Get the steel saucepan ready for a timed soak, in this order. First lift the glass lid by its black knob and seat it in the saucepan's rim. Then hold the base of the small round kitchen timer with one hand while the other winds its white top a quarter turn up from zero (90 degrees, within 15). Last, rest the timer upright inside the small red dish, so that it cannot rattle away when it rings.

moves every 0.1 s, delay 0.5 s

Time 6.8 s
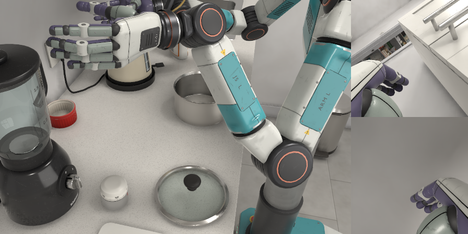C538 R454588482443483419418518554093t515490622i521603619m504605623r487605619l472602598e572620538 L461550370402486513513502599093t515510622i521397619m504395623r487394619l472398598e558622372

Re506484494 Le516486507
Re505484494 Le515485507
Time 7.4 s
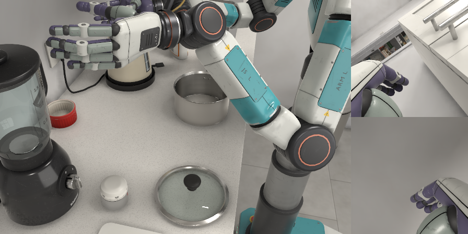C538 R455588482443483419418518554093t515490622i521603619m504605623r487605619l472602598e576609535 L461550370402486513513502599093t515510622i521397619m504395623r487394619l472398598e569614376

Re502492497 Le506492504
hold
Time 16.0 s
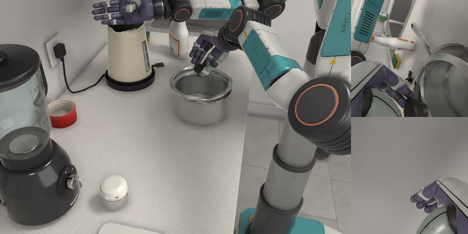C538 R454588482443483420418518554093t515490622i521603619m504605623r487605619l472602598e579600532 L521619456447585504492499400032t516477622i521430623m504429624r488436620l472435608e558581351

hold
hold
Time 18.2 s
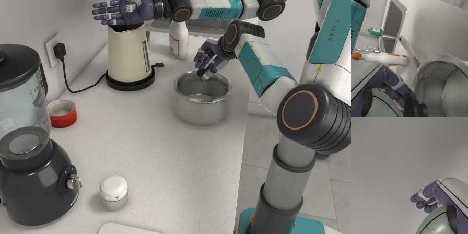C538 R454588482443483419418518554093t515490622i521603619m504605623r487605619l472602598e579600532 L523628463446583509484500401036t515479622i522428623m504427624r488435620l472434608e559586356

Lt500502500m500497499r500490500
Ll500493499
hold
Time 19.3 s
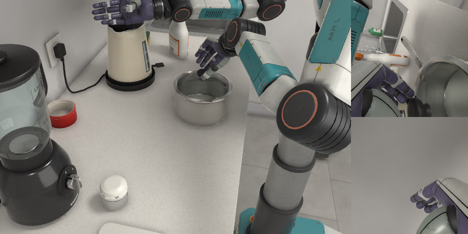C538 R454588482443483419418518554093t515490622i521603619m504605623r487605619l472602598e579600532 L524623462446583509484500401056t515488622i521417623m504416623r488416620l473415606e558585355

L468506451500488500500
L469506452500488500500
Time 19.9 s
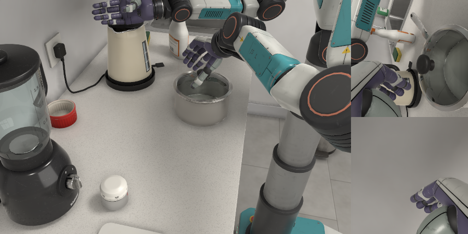C538 R454588482443483419418518554093t515490622i521603619m504605623r487605619l472602598e579600532 L510619438445584499503500400079t515499622i521406622m504405623r487405620l472405602e560566338

L469506452500488499500
L469506452500488499500
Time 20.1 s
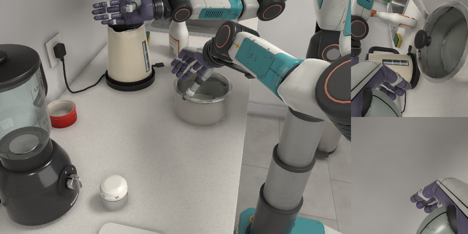C538 R454588482443483419418518554093t515490622i521603619m504605623r487605619l472602598e579600532 L504620428446584494512500401079t515499622i521406622m504405623r487405620l472405602e562558334

L469506452500488500500
L469508453499488500500
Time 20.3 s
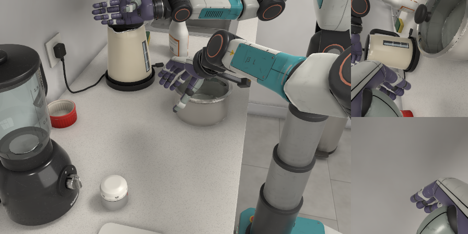C538 R454588482443483419418518554093t515490622i521603619m504605623r487605619l472602598e579600532 L495622414447584488522501403079t515499622i521406622m504405623r487405620l472405602e562552331

L470511456499488500500
L475516465500489500500
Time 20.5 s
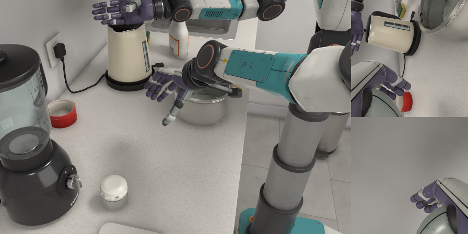C538 R454588482443483419418518554093t515490622i521603619m504605623r487605619l472602598e579600532 L490623406449584485529501404079t515499622i521406622m504405623r487405620l472405602e563547330

L483522476500491500500
L490521487500494500500
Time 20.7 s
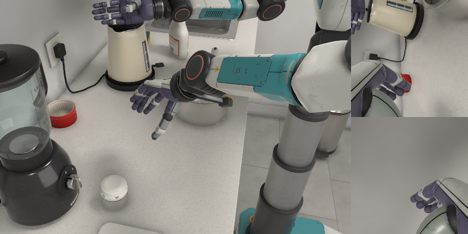C538 R454588482443483419418518554093t515490622i521603619m504605623r487605619l472602598e579600532 L483624395450585481537501407079t515499622i521406622m504405623r487405620l472405602e563544329

L496517495499496500500
L499509499
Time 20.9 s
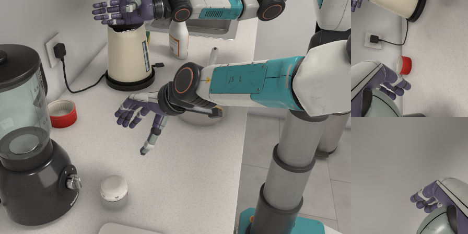C538 R454588482443483419418518554093t515490622i521603619m504605623r487605619l472602598e579600532 L474628383453585475548500412079t515499622i521406622m504405623r487405620l472405602e562544329

L501502500500499500500
hold
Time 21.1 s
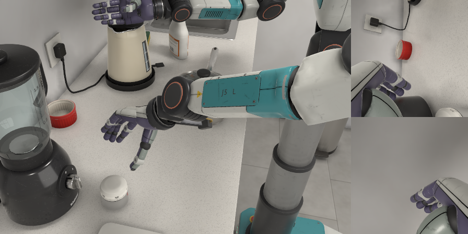C538 R454588482443483419418518554093t515490622i521603619m504605623r487605619l472602598e579600532 L472631379455585473552500415079t515499622i521406622m504405623r487405620l472405602e562548330

hold
L500500501
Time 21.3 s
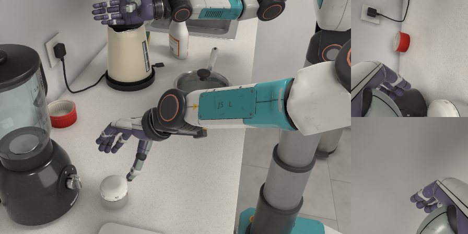C538 R454588482443483419418518554093t515490622i521603619m504605623r487605619l472602598e579600532 L471635378456585471555500416079t515499622i521406622m504405623r487405620l472405602e562552331

hold
L498504499t500496500i500503501m500504500r500502500l500503501
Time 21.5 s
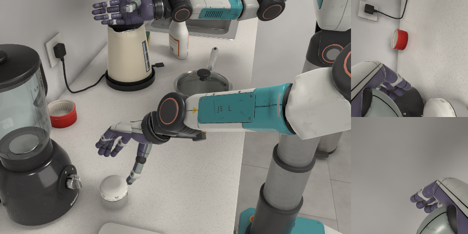C538 R454588482443483419418518554093t515490622i521603619m504605623r487605619l472602598e579600532 L471636378456585471555500417079t515499622i521406622m504405623r487405620l472405602e562553332

L494511496t500497500i500501500m500501500r500505500l500504502
L492518495t501491500i500504501m500503500
L491523494t500499500i500502500m500502500r500500499l500499500
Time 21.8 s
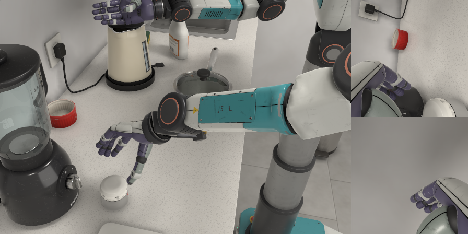C538 R454588482443483419418518554093t515490622i521603619m504605623r487605619l472602598e579600532 L471636378456585471555500417079t515499622i521406622m504405623r487405620l472405602e562553332

L493523495t500497500i500503500r500501500l500501500
L496519497t500491500i500506501m500504500
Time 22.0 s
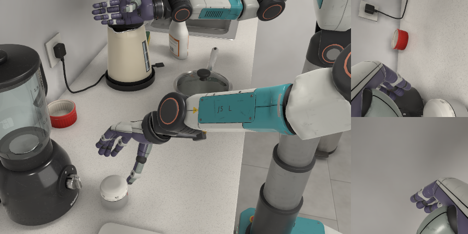C538 R454588482443483419418518554093t515490622i521603619m504605623r487605619l472602598e579600532 L471636378456585471555500417079t515499622i521406622m504405623r487405620l472405602e562554332

L499512499t500501500i500501500m500501500
L500505500i500499500r500501500
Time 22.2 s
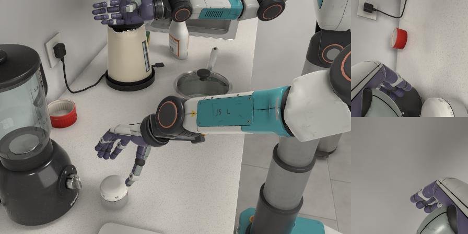C538 R454588482443483419418518554093t515490622i521603619m504605623r487605619l472602598e579600532 L469640377456585471555500417075t515497622i521407622m504407623r488408620l472408603e561557334

hold
hold
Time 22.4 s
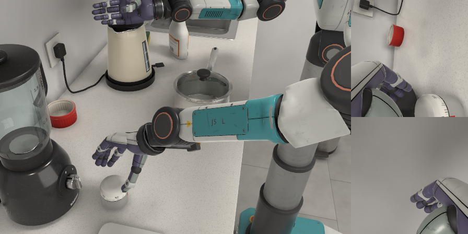C538 R454588482443483419418518554093t515490622i521603619m504605623r487605619l472602598e579600532 L467646375456585471555500417070t515494622i521410623m504408623r487408619l472408603e559560336

Lt500499500i500502500m500502500l500495498
Lt500495500i500506500m500505500r500504500l500498499
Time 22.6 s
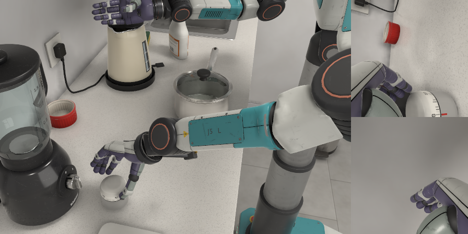C538 R454588482443483419418518554093t515490622i521603619m504605623r487605619l472602598e579600532 L466649375456585471555500417064t515490622i521412623m504410623r488409620l472410603e559562337

Lt500492500i500509500m500509500r500507500l500501501
Lt500489500i500506500m500511500r500510500
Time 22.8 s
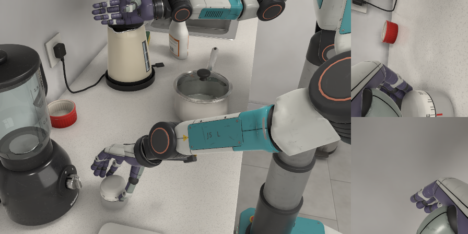C538 R454588482443483419418518554093t515490622i521603619m504605623r487605619l472602598e579600532 L466650375456585471555500417070t515495622i521410623m504410623r488410620l472410603e559562337

Li500502500m500505500r500510500
Lt500503500i500503500m500499500r500504500l500505502
Lt501485498i500513500m500504499r500504500l500507502
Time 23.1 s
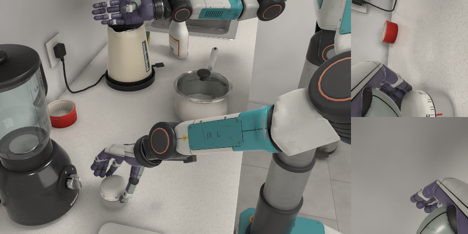C538 R454588482443483419418518554093t515490622i521603619m504605623r487605619l472602598e579600532 L466650375456585471555500417068t515494622i521412623m504411623r488410620l472408603e559562337

Lt503467492i499523498m501510498l500509503
L500498500t504454484i499528496m501514497l500508502
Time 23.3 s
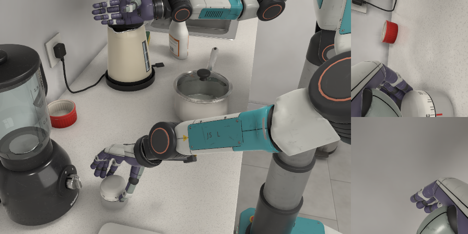C538 R454588482443483419418518554093t515490622i521603619m504605623r487605619l472602598e579600532 L466650375456585471555500417059t515490622i521416623m504416623r488414620l472408603e559562337

L500491500i499528495
L500480501t504455483i499532494m500517497r500503500l501505501
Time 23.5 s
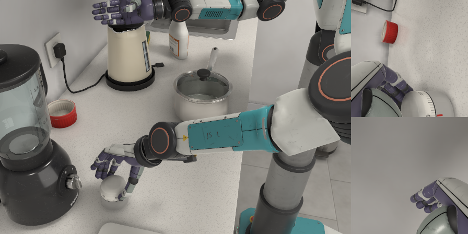C538 R454588482443483419418518554093t515490622i521603619m504605623r487605619l472602598e579600532 L466650375456585471555500417057t515489623i521416623m504418623r488421620l472410604e559562337

L502468507l501504501
L504459515500499500500t504457483i498534494m501518496
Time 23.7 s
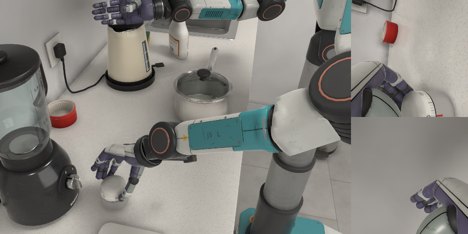C538 R454588482443483419418518554093t515490622i521603619m504605623r487605619l472602598e579600532 L466650375456585471555500417056t515489623i521418623m504418623r488422620l472415605e559562337

L506456528500498500500m501517496
L508458539500498500500t504460485i498531495m501516497
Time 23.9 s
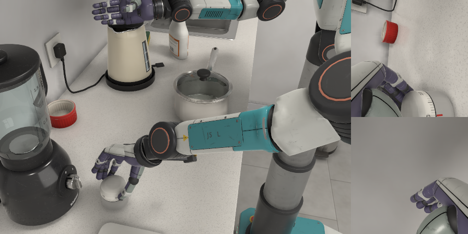C538 R454588482443483419418518554093t515490622i521603619m504605623r487605619l472602598e579600532 L467649375456585471555500417054t515486622i521417623m504418623r488423620l472420607e559561336

L510460546500497500500t503464488i499528496m501514497
R502499499t500501500i500499501m500498500r500498500l500499501 L510460547500497500500t502469490i499525497m501513497
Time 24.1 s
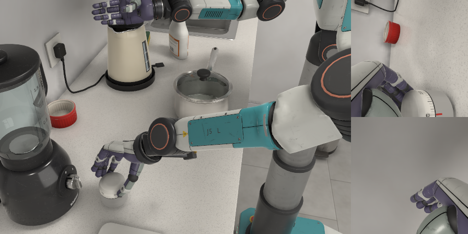C538 R454588482443483419418518554093t515490622i521603619m504605623r487605619l472602598e579600532 L466644376456585471555500417053t515485623i522417623m503418623r488424620l472422607e560557334

R506498493501498501500t500505500i500496501m500495500r500495500l500497502 L510460547500497501500t501473493i499522498m502511498
R512498486502495501500 L511461547t501477494i498520498m501510498e485516514
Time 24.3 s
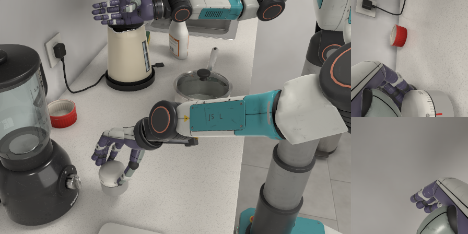C538 R454588482443483419418518554093t515490622i521603619m504605623r487605619l472602598e579600532 L467635380456585470556500417053t515486622i522417623m503419623r488426620l473424607e560554333

R520498477504491502500t500505500i500497501m500495500r500496500l500497502 L511462547500498500500t501479495i498519498e480520520
R526501469505489503500t500504500m500495500r500496500l500496502 L510463546500497500500t501480495i498520498m501509498e476524526
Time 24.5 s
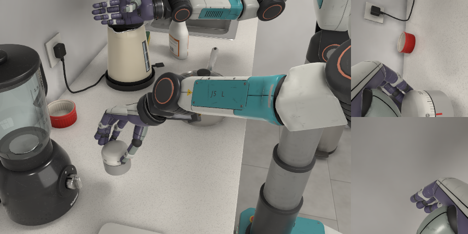C538 R454588482443483419418518554093t515490622i521603619m504605623r487605619l472602598e579600532 L469626389457585469558500418053t515486622i521417623m503419623r488426620l473424607e559555333

R530509463506486503500t500504500r500496500 L509467541500497500500t501478494
R532518459507484503500i500498501 L507472533t501473493i499522498m501510498
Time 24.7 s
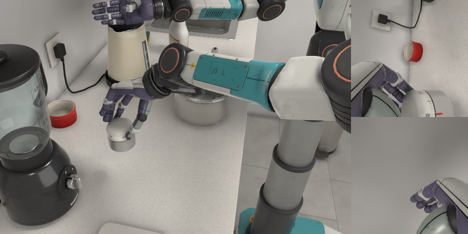C538 R455588482443483419418518554093t515491622i521603619m504604623r487604620l472601599e579600532 L471617399458585468560500420053t515486623i522417623m503418623r488426620l473424607e557558335

R530527460507483504500t500503500i500499500 L505480524500499500500t502467490i499526497m501512498
R526533460507483504500t500512500i500494501m500496500 L504487516t502463488i499528496m501514497
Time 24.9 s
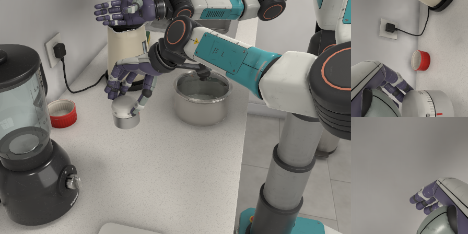C538 R458587478448484416415516550090t515495622i521600620m504601623r488601620l472599600e580599535 L474609410457584467561500421054t515486623i522417623m503418623r488426620l473424607e553562339

R515525455507484504500t500500499i500498501m500499500 L502494507t502462487i499529495
R506514451507486503500t500506500i500496501m500498500r500498500l500498501 L501497502t502461486i498530495
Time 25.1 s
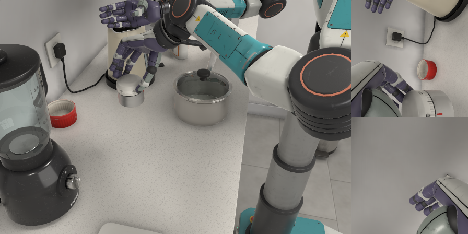C538 R465588470456487411411512543087t515497622i521599620m504598623r488598620l472597601e581598537 L476601420458584467563500422054t516487623i521417623m503419623r488426620l473424607e548567346

R500505455505491502500t500498500i500497501m500498500r500496500l500497501 L500499499t503462487i498529495
R498501463502495501500 Lt503464488i498528496m501513497
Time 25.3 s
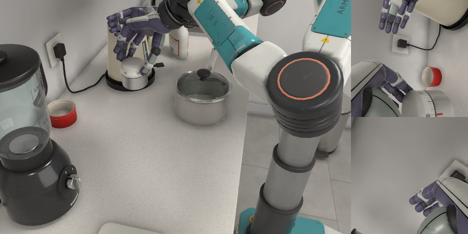C538 R472593461467491406406508532084t515499622i521598621m504597623r488596620l472595602e580597539 L477595426459585466564500423054t516487623i522417623m503419623r488426620l473424607e544570351

R499499473r500498500 Lt502468490i498525497m501512498
R499499482 Lt502471492i498523498m501511498
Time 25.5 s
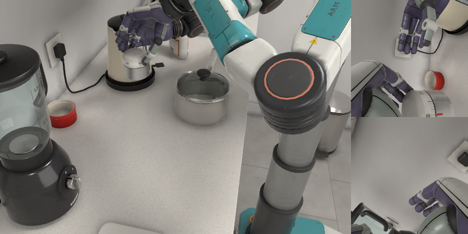C538 R477601452479495402402504520076t515504622i521596621m504595623r488596620l472595602e575595538 L478593429459585466564500423053t516486622i522417623m503419623r488426620l473424607e542571352

R499500491l501498501 Lt502474493i498521498m501510498
Lt501476494
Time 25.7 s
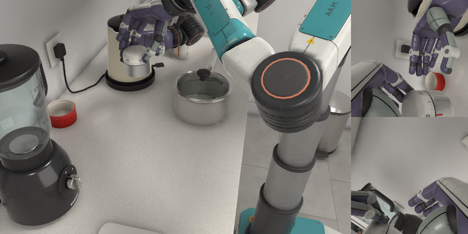C538 R478603441489499401401501511075t515504622i521595622m504594623r488595620l472594602e569594534 L478593429459585466564500423053t515486623i522417623m503419623r488426620l473424607e542571352

Rl501499501
Rl500501500 Lt501473492i499523497m501511498
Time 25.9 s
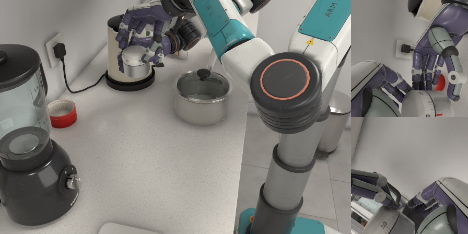C538 R478603433492499400400500508074t515504622i521592622m504593623r488593620l472592603e566594530 L478593429459585466564500423053t515486623i522417623m503419623r488426620l473424607e542571352

R501499500 Lt502470491i499525497m501512498
Lt502466489i499526496
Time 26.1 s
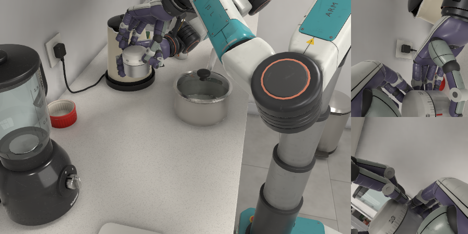C538 R477603430492499400400500508074t515503622i521592622m504593623r488593620l472592603e566594528 L478593429459585466564500423053t515486623i521417623m503418623r488426620l473424607e542571352

Rt500503500i500497501m500497500r500497500l500497501 Lt502465489i498528496m501513498
Rt500507500i500493501m500493500r500494500l500494502 Lm501513497
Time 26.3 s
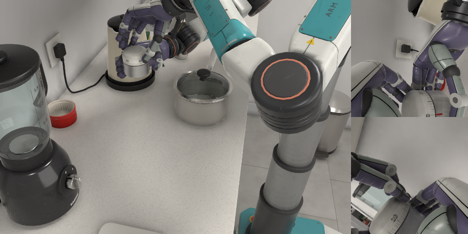C538 R477603430492500400400500508074t515503622i521592622m504593623r488593620l473591604e566594528 L478593429459585466564500423054t515486623i521417623m503418623r488426620l473424607e542571352

Rt500510500i500490501m500490500r500491500l500491503 Lt502466489i498527496
Rt500510500i500489500m500489500r500489500l500492502 Lt502467490i498526497
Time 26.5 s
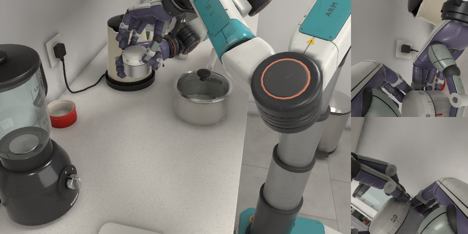C538 R477603430492500400400500508074t515503622i521592622m504593623r488593620l473591603e566594528 L478593429459585466564500423054t515486622i522417623m503419623r488426620l473424607e542571352

Rt500508500i500497500m500489500r500489500l500492502 Lt502469491i499525497m501512498
Rt500504500m500499500r500497500l500499500 Lt502470491i499524497m501511498
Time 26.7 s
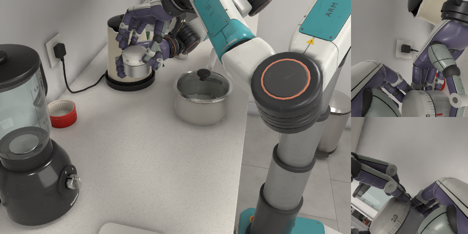C538 R477603430492500400400500508071t515504622i521590623m504591623r488591620l472590604e566594528 L478593429459585466564500423053t515486623i522417623m503419623r488426620l473424607e542571352

Rt501523496i500489501m500495499
Rt503540488i499478499m500489497 Li498524497
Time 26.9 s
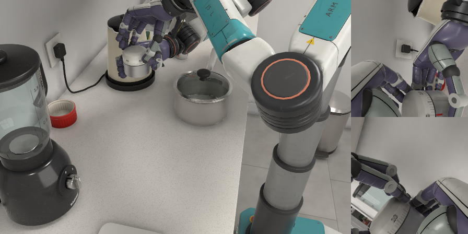C538 R477603430492500400400500508062t515509622i521586623m504586623r488587620l472586605e566594528 L478593429459585466564500423053t515486623i521417623m503419623r488426620l473424607e542571352

Rt504543486i499474498m500486497 L501499500500503500500
Rt505544484i499470496m500481496 L502499500500509500500
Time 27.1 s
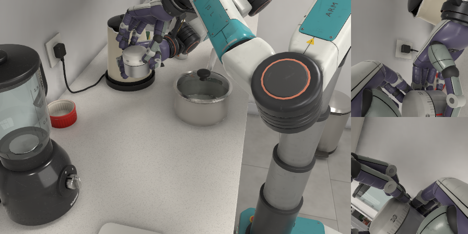C538 R477603430491500400400500509058t515510622i521584623m504583623r488580620l472581606e566594528 L478593429459585466564500423053t515486623i521417623m503419623r488426620l473424607e542571352

Rr500496500l500496501 L502499499500517500500t501471492m502511498
Rt505543483 L503500498501525500500
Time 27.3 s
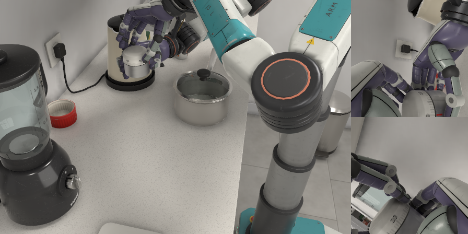C538 R477603430492500400400500508058t515512622i521584623m504584623r488580620l472581606e566594528 L478593429459585466564500423053t515486623i522417623m503419623r488426620l473424607e542571352

Rl500497501 L503500497501530499500
L502499496500531499500
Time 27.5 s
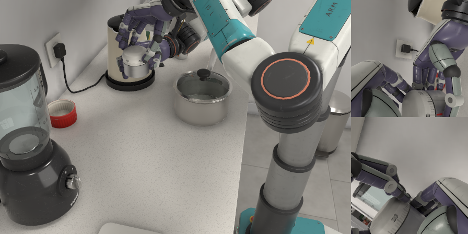C538 R477603430491500400400500509056t515514622i521585623m504585623r488581620l472582606e566594528 L478593429458585467561500421053t515486623i521417623m503419623r488426620l473424607e543571352

L501499497500531500500
L501500497501531500500
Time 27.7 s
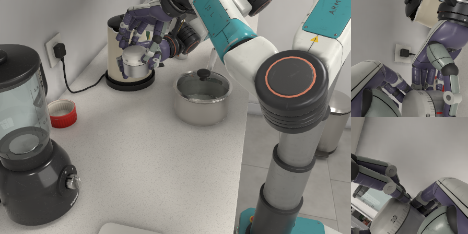C538 R477603430491500400400500509055t515514623i521584623m504584623r488580620l472582606e566594528 L478593429455584471553500415053t516486623i521417623m503419623r488426620l473424607e544567348

L501499496501530499500
L500499496501530499500
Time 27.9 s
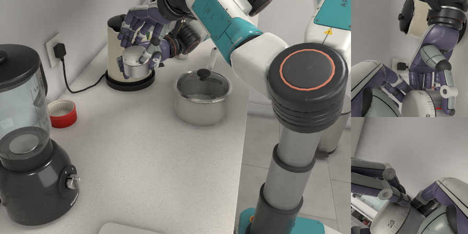C538 R477603430491500400400500509055t514514622i521584623m504584623r488577620l472579607e566594528 L478593429449585485527500404054t515486623i521417623m504419623r488426620l473424607e547560342

L500500497500531500500
L500500498500532500500
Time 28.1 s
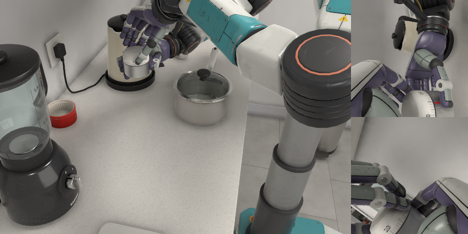C538 R477603430491500400400500509055t514514622i521584623m504584623r488577620l472579607e566594528 L478593428447585494510500401054t515487623i521417623m504419623r488426620l473424607e548554339

L500499498501532500500
L499499498501531500500
